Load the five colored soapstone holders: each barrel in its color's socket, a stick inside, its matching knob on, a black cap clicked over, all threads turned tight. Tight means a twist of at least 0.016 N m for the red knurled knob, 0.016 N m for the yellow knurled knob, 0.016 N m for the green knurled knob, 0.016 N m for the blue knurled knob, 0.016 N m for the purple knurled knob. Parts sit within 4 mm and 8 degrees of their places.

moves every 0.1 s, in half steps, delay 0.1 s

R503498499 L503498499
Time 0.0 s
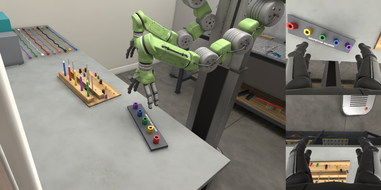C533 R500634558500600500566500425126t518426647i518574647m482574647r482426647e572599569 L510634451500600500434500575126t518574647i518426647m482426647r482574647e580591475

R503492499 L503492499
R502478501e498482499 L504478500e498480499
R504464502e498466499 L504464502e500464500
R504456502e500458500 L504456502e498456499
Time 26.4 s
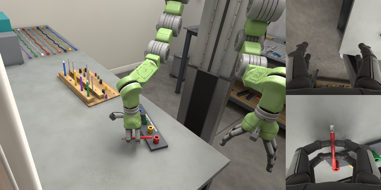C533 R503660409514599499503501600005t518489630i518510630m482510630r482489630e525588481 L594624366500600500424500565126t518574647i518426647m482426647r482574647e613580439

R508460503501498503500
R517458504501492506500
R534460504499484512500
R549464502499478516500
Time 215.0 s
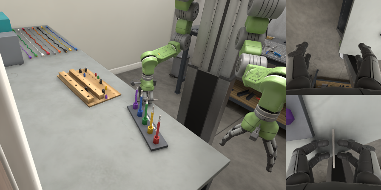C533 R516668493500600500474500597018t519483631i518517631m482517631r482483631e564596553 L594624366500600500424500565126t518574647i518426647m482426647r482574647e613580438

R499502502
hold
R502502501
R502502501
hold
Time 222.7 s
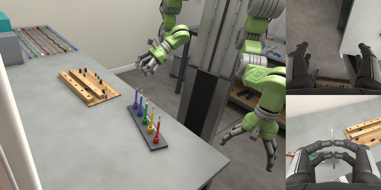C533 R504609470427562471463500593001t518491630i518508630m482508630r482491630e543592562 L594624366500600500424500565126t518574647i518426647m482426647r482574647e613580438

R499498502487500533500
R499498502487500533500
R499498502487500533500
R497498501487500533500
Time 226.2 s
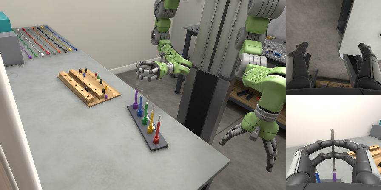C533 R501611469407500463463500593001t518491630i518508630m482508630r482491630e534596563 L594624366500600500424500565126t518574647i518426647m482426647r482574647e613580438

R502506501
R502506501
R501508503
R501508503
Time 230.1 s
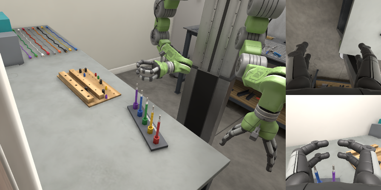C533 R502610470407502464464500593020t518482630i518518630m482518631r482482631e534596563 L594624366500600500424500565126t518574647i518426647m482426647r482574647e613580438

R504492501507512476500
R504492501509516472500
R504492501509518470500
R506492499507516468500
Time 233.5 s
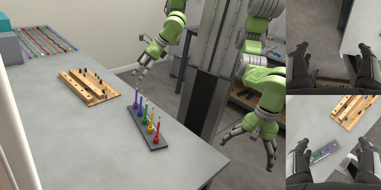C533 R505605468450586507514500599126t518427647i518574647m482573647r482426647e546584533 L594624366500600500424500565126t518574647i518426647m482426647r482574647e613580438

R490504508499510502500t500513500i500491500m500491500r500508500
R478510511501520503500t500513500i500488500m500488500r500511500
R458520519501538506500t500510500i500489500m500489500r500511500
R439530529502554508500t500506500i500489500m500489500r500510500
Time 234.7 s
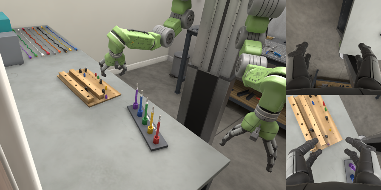C533 R469623491489587549597500523068t518454647i518538647m482538647r482460647e532580515 L594624366500600500424500565126t518574647i518426647m482426647r482574647e613580438

R440528563480564501500t500508500i500488500m500488500r500512500
R446526565478562504500t500511500i500487500m500487500r500513500
R452524567475560507500t500512500i500493500m500494500r500513500
R456522564476556510500t500512500i500494500m500494500r500506500
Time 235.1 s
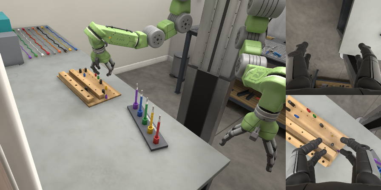C533 R458629503509592537598499479047t518463647i518526647m482526647r482472647e520581516 L594624366500600500424500565126t518574647i518426647m482426647r482574647e613580438

R461522563477554513500t500513500i500496500m500496500r500505500
R467520562477552516500t500503499i500493498m500493498r500506498
R470520562478550519500t500505498i500489497m500489497r500512497
R473518561479550520500t500501500i500499500m500499500r500501500
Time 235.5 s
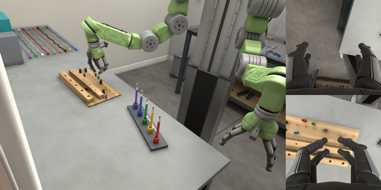C533 R449635516512598515580500440025t518478647i518519647m482519647r482480647e515590523 L594624366500600500424500565126t518574647i518426647m482426647r482574647e613580438

R476520563483550522500t500506499i500497499m500497499r500503499
R476520563483548525500t500500501i500505502m500505502r500495502
R477520562486550527500t500502501i500504501m500504501r500496501
R480520561489550526500t500500501r500496501
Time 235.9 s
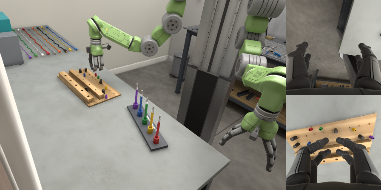C533 R441640531495600497549500413020t518480646i518516646m482516646r482484646e517599530 L594624366500600500424500565126t518574647i518426647m482426647r482574647e613580438

R481522560491548528500t500501500
R482522558494548527500
R484522555496546527500
R486524549499544526500
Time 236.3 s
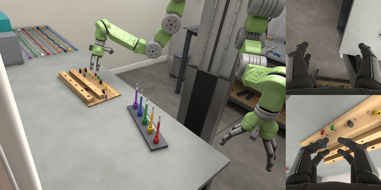C533 R436644543477597496518500402022t518481647i518519647m482519647r482481647e524604534 L594624366500600500424500565126t518574647i518426647m482426647r482574647e613580438

R489526541500538524500
R491526535501530520500
R497526522502520511500
R500524510501510506500
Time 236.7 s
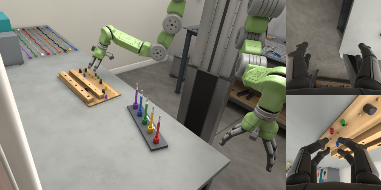C533 R432650553459591505487499401022t518481647i518519647m482519647r482481647e531606534 L594624366500600500424500565126t518574647i518426647m482426647r482574647e613580438

hold
hold
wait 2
R502500501
hold
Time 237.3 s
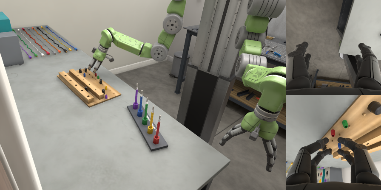C533 R432652554458591506485500401022t518481647i518519647m482519647r482481647e533606533 L594624366500600500424500565126t518574647i518426647m482426647r482574647e613580438

hold
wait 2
R503498499
hold
hold
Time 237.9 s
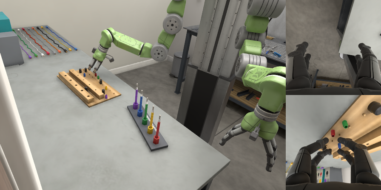C533 R432653554458591506485500401022t518481647i518519647m482519647r482481647e533606533 L594624366500600500424500565126t518574647i518426647m482426647r482574647e613580438

hold
R502506501
R502514501
R502520501
R502524501t500503500i500497500m500497500r500503500
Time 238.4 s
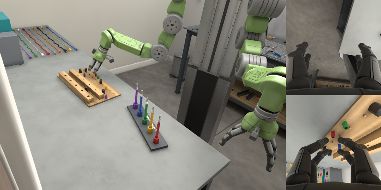C533 R432654554458591506485500401022t518481647i518519647m482519647r482481647e533607533 L594624366500600500424500565126t518574647i518426647m482426647r482574647e613580438

R503522499t500505500i500495500m500495500r500505500
R503514499t500505500i500495500m500495500r500505500
Rt500505500i500495500m500495500r500506500
R502500501t500505500i500495500m500495500r500506500
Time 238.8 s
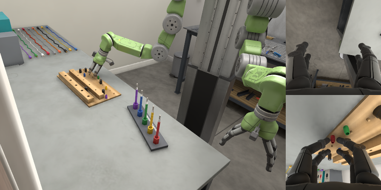C533 R432659553458591506485500401014t518485647i518515647m482515647r482485647e534607533 L594624366500600500424500565126t518574647i518426647m482426647r482574647e613580438

Rt500505500i500495500m500495500r500506500
Rt500500499i500499500m500495500r500506500
R502500501t500499499m500494500r500506500
Rm500494500
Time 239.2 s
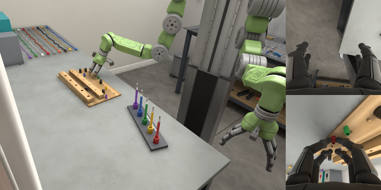C533 R432659553458591506485500401010t518488647i518514648m482510647r482491647e534607533 L594624366500600500424500565126t518574647i518426647m482426647r482574647e613580438

Rt500505499i500493498m500496498r500504498
Rt500509497i500488495m500492495r500509495
R502496501i500490496m500493495r500508495
R502484501i500490496
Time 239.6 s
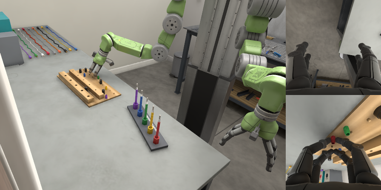C533 R432659553458591506485500401008t518488647i518512647m482507646r482494647e534607533 L594624366500600500424500565126t518574647i518426647m482426647r482574647e613580438

R503470499i500490496
R507458486500498500500i500489496
R516452470m500493497r500507497
R525452449500496500500t500508497i500488495m500492496r500508496
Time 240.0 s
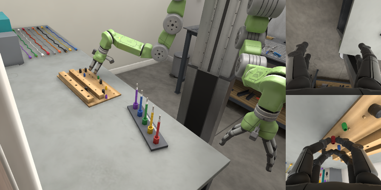C533 R433653552458591506485500401008t518488646i518512647m482507646r482495646e534607533 L594624366500600500424500565126t518574647i518426647m482426647r482574647e613580438

R534458433500496500500t500509497i500487495m500490496r500510496
R538466424500496500500t500510496i500485494m500489495r500511495
R540470416500494500500t500511496i500484493m500487494r500513494
R545472410498492499500
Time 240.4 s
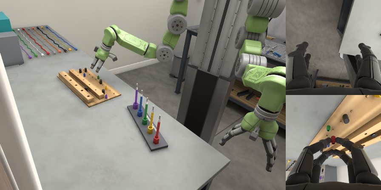C533 R439644538458590505488500401007t518489647i518512647m482506645r482495646e540607531 L594624366500600500424500565126t518574647i518426647m482426647r482574647e613580438

R547476406498492499500
R549476407498494499500t500511495
R552476407498494499500
R553476405498492499500
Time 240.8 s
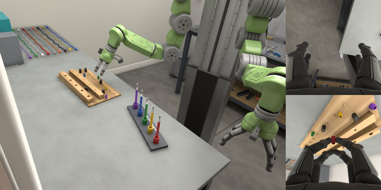C533 R449638518458591503493500400007t518489647i518512647m482506645r482495646e547607531 L594624366500600500424500565126t518574647i518426647m482426647r482574647e613580438

R554476406498492499500
R557476410500494500500
R557476410500494500500
R559476410498492499500
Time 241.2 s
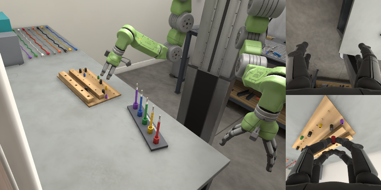C533 R460634500458591502497501400007t518489647i518512647m482506645r482495646e549606532 L594624366500600500424500565126t518574647i518426647m482426647r482574647e613580438

R559476410498492499500
R560476413498492499500
R560476413498492499500
R563476412498494499500
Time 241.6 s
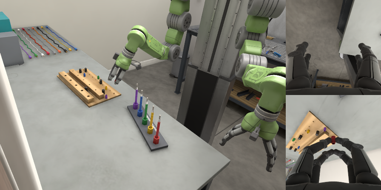C533 R473628480457590500502501400007t518489647i518512647m482506645r482495646e546605530 L594624366500600500424500565126t518574647i518426647m482426647r482574647e613580438

R563474412498494499500
R562474414498492499500
R563474415499492497500
R564474413499492497500
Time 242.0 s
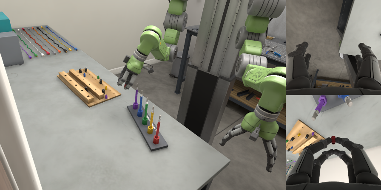C533 R488622458457590497508501400007t518489647i518512647m482506645r482495646e542603521 L594624366500600500424500565126t518574647i518426647m482426647r482574647e613580438

R563476415498494499500
R563476415498494499500
R565474416498492499500e508468435 Le498502499
R564474418498492499500
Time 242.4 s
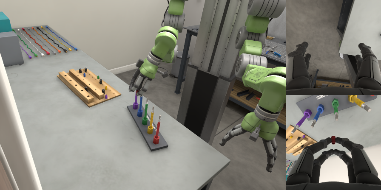C533 R500618441458590496512501401007t518489647i518512647m482506645r482495646e541599507 L594624366500600500424500565126t518574647i518426647m482426647r482574647e613580438

R560478420498494499500
R558486423498494499500
R554492428498492499500
R545506441
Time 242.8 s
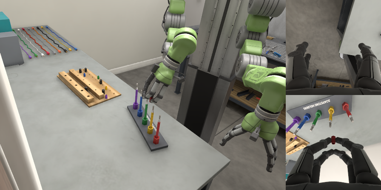C533 R515613420458591493517501401007t518489647i518512647m482506645r482495646e545592492 L594624366500600500424500565126t518574647i518426647m482426647r482574647e613580438

R534518458498496499500
R517524478
R505522496
R501512503
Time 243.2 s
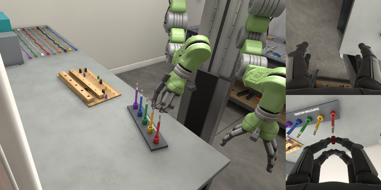C533 R523616409458591493520501402007t518489647i518512647m482506645r482495646e547590485 L594624366500600500424500565126t518574647i518426647m482426647r482574647e613580438

hold
hold
hold
hold
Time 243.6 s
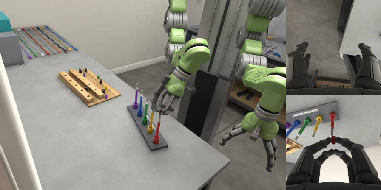C533 R523618409459591492520500402007t518489647i518512647m482506645r482495646e547591486 L594624366500600500424500565126t518574647i518426647m482426647r482574647e613580438

hold
hold
hold
hold
R498498506
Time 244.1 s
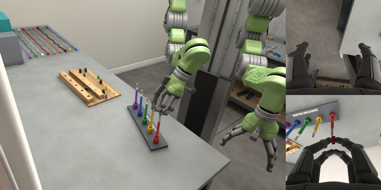C533 R523618409459591492520500402007t518489647i518512647m482506645r482495646e547591486 L594624366500600500424500565126t518574647i518426647m482426647r482574647e613580438

R497498505
hold
hold
hold
R499496504 L501494503
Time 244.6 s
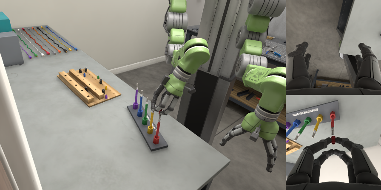C533 R523618409459591492520500402007t518489647i518512647m482506645r482495646e547591486 L594624366500600500424500565126t518574647i518426647m482426647r482574647e613580438

R501500506
R500506507
R500508507 L499500504
R499508504
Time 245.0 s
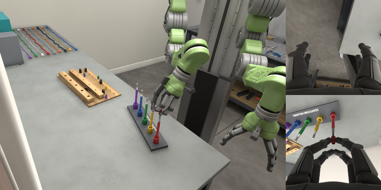C533 R523619410459591492520500402007t518489647i518512647m482506645r482495646e547592486 L594623366500600500424500565126t518574647i518426647m482426647r482574647e613580438

R501510503
R501510503
R501508503
R501508503
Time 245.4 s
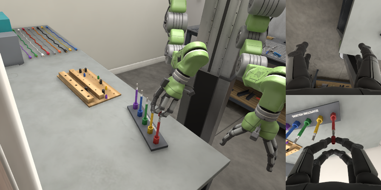C533 R523621410459591492520500402007t518489647i518512647m482506645r482495646e547593487 L594624366500600500424500565126t518574647i518426647m482426647r482574647e613580439

R499508504
R499508504
R499510504
R501510503
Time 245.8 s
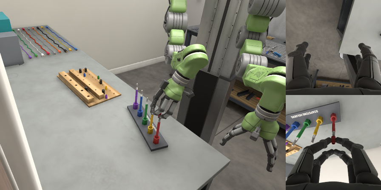C533 R523624410459591492520500402007t518489647i518512647m482506645r482495646e547593488 L594624366500600500424500565126t518574647i518426647m482426647r482574647e613580439

R499510502
R499510502
R499510504
R501498503
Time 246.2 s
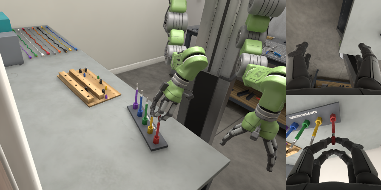C533 R523625410459591491520500402007t518489646i518512647m482506645r482495646e547594488 L594624366500600500424500565126t518574647i518426647m482426647r482574647e613580439

R499496504
hold
hold
hold
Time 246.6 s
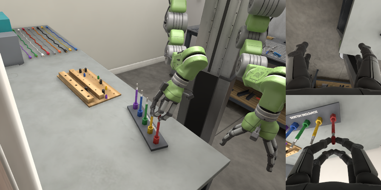C533 R523625410459591492520500402007t518489646i518512647m482506645r482495646e547594488 L594624366500600500424500565126t518574647i518426647m482426647r482574647e613580438

hold
hold
R499498504
hold
hold
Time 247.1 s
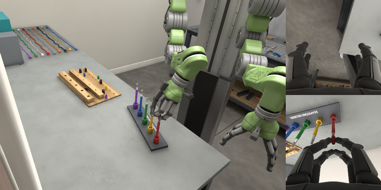C533 R523625410459591492520500402007t518489646i518512647m482506645r482495646e547594488 L594624366500600500424500565126t518574647i518426647m482426647r482574647e613580439

hold
R501498503
hold
hold
R501502503
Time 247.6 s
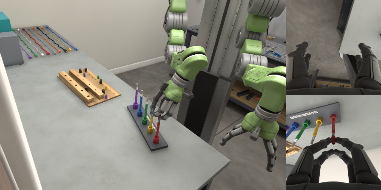C533 R523625410459591492520500402007t518489646i518512647m482506645r482495646e547594488 L594624366500600500424500565126t518574647i518426647m482426647r482574647e613580438

R501506503
R501510503
R499512504
R499498504
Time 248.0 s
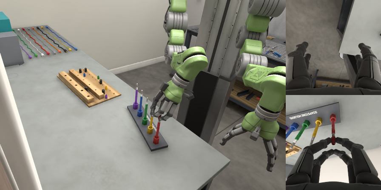C533 R523625410459591491520500402007t518489646i518512647m482506645r482495646e547594488 L594624366500600500424500565126t518574647i518426647m482426647r482574647e613580438

R499494504
R499498502
hold
hold
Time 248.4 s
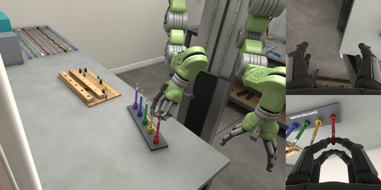C533 R523625410459591492520500402007t518489646i518512647m482506645r482495646e547594488 L594624366500600500424500565126t518574647i518426647m482426647r482574647e613580438

hold
R499496504
hold
hold
